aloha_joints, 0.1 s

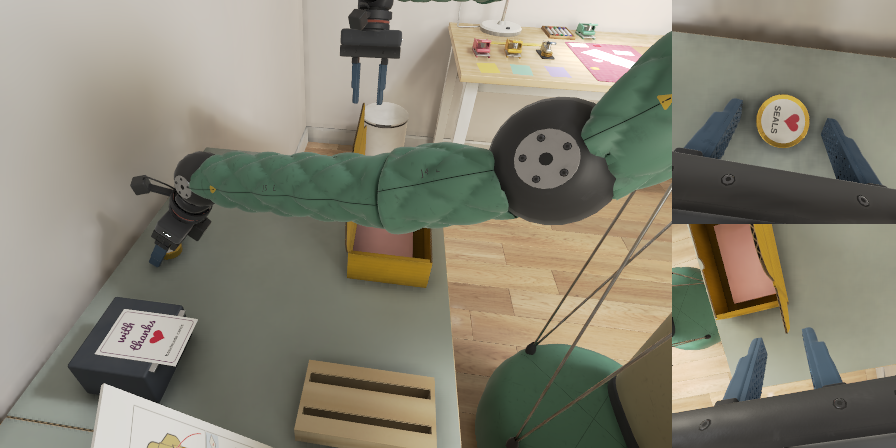R joints 32 43 -48 107 65 -84 -42, 680 -185 986, -3 31 -95, 100 -1 -3, 36. L joints 44 2 -42 36 19 -42 20, 1029 65 768, 52 -7 -85, -13 -99 0, 78. Torso joints 945. Base. Camera 637 595 1328, 10 -75 -65, -99 -14 2
[0.772, 0.039, -0.725, 0.625, 0.335, -0.736, 0.358, 0.71, 0.556, 0.746, -0.833, 1.875, 1.130, -1.470, -0.740, 0.33, 0.945, 0.000, 0.000, 0.000]

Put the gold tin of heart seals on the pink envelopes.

[0.772, 0.039, -0.724, 0.626, 0.334, -0.732, 0.358, 0.35, 0.556, 0.746, -0.833, 1.874, 1.130, -1.470, -0.741, 0.33, 0.945, 0.000, 0.000, 0.000]
